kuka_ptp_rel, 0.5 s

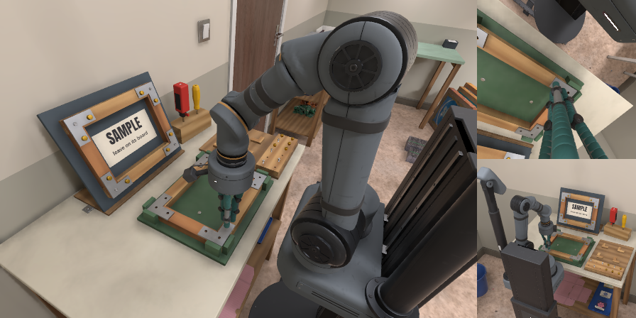R joints -80 90 1 137 -13 50 78, 307 116 59, 0 0 -100, -98 20 0, 11. Torso joints 700. Base. Camera 124 487 582, 32 -72 -62, -89 -46 7

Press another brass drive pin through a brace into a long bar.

PTP_REL {A1 -4.27, A2 4.12, A3 5.66, A4 0.05, A5 1.91, A6 -6.70, A7 2.02}
GRIP(0.5)
